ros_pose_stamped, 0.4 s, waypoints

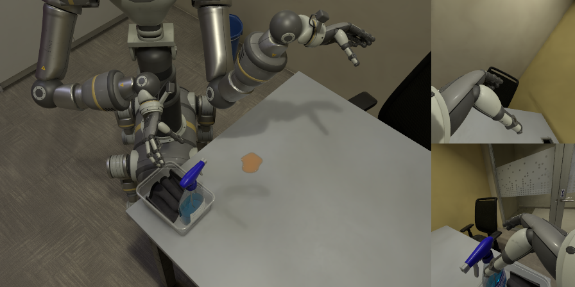R 490 65 279, 53 61 -59, 82 -55 17, 81, tips 13 -11 103, 20 89 104, 5 90 105, -8 34 55, -18 33 50. L 396 536 528, 55 74 -38, 80 -60 0, 81, tips 13 10 103, 18 -89 104, 3 -89 105, -11 -90 102, -24 -88 86. Camera 1089 126 1119, -59 6 -80, 7 100 2
right_pose: {position: {x: 0.4905, y: 0.0647, z: 0.2787}, orientation: {x: -0.766, y: -0.454, z: -0.431, w: 0.144}}
right_gripper: {position: 0.0806}
right_thumb: {thumb_x: 0.0127, thumb_y: -0.0106, thumb_z: 0.1032}
right_index: {index_x: 0.0198, index_y: 0.0889, index_z: 0.1043}
right_middle: {middle_x: 0.0053, middle_y: 0.0896, middle_z: 0.1053}
right_ring: {ring_x: -0.0084, ring_y: 0.0336, ring_z: 0.0553}
right_little: {little_x: -0.0183, little_y: 0.0330, little_z: 0.0500}
left_pose: {position: {x: 0.3957, y: 0.5358, z: 0.5278}, orientation: {x: -0.743, y: -0.374, z: -0.495, w: 0.250}}
left_gripper: {position: 0.0806}
left_thumb: {thumb_x: 0.0126, thumb_y: 0.0103, thumb_z: 0.1033}
left_index: {index_x: 0.0178, index_y: -0.0890, index_z: 0.1043}
left_middle: {middle_x: 0.0033, middle_y: -0.0895, middle_z: 0.1053}
left_ring: {ring_x: -0.0106, ring_y: -0.0901, ring_z: 0.1021}
left_little: {little_x: -0.0236, little_y: -0.0879, little_z: 0.0857}

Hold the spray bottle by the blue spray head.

right_pose: {position: {x: 0.4762, y: 0.0637, z: 0.2650}, orientation: {x: -0.796, y: -0.389, z: -0.421, w: 0.193}}
right_thumb: {thumb_x: 0.0125, thumb_y: -0.0103, thumb_z: 0.1033}
right_index: {index_x: 0.0199, index_y: 0.0890, index_z: 0.1043}
right_middle: {middle_x: 0.0043, middle_y: 0.0896, middle_z: 0.1053}
right_ring: {ring_x: -0.0084, ring_y: 0.0336, ring_z: 0.0552}
right_little: {little_x: -0.0181, little_y: 0.0331, little_z: 0.0501}
left_pose: {position: {x: 0.3954, y: 0.5365, z: 0.5279}, orientation: {x: -0.744, y: -0.374, z: -0.494, w: 0.248}}
